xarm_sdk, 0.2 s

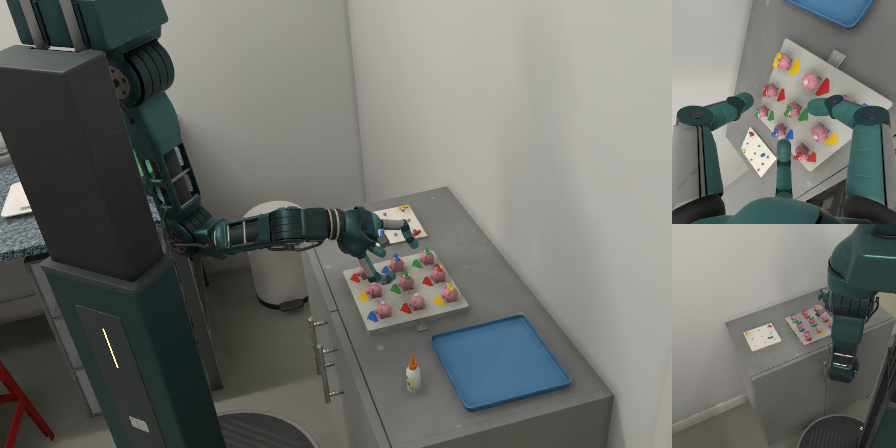R 213 -425 128, 47 -41 -78, -44 66 -62, 65, tips 0 -49 153, 34 19 146, -30 17 141. Base. Camera -816 -923 943, 72 44 -53, 46 -88 -11
arm.set_servo_cartesian([213.4, -425.1, 128.0, -141.6, 7.5, -140.5])
arm.set_gripper_position(372)
arm.move_thumb(0.0, -48.7, 152.7)
arm.move_index(33.6, 19.4, 146.2)
arm.move_middle(-29.7, 17.2, 141.0)
base.move(0.0, 0.0, 0.0)

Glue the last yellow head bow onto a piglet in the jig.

arm.set_servo_cartesian([268.3, -405.6, 127.5, -144.0, 5.8, -134.2])
arm.set_gripper_position(252)
arm.move_thumb(0.0, -36.7, 142.7)
arm.move_index(23.6, 13.4, 136.2)
arm.move_middle(-20.7, 12.2, 136.0)
